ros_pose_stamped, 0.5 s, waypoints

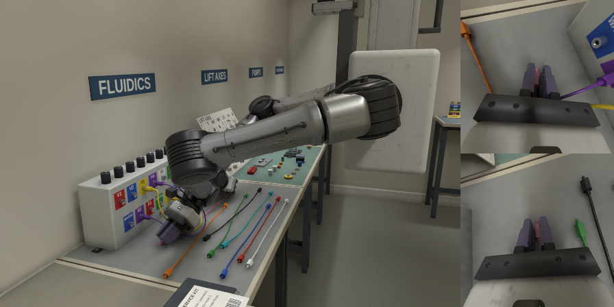R 516 -201 22, -6 -82 -57, -100 7 0, 13. L 552 221 25, 39 72 -58, 88 -48 0, 13. Base. Camera 52 976 494, 35 -90 -25, -93 -36 -2
right_pose: {position: {x: 0.5163, y: -0.2011, z: 0.0225}, orientation: {x: 0.604, y: -0.650, z: 0.315, w: 0.337}}
right_gripper: {position: 0.0131}
left_pose: {position: {x: 0.5520, y: 0.2215, z: 0.0254}, orientation: {x: -0.763, y: -0.453, z: -0.397, w: 0.234}}
left_gripper: {position: 0.0131}
base: {forward: 0.0000, left: 0.0000, turn_left: 0.000}

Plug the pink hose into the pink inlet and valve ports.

right_pose: {position: {x: 0.5144, y: -0.2020, z: 0.0195}, orientation: {x: 0.605, y: -0.650, z: 0.313, w: 0.337}}
right_gripper: {position: 0.0001}
left_pose: {position: {x: 0.5509, y: 0.2239, z: 0.0213}, orientation: {x: -0.763, y: -0.453, z: -0.397, w: 0.235}}
left_gripper: {position: 0.0281}
base: {forward: 0.0000, left: -0.0001, turn_left: 0.000}
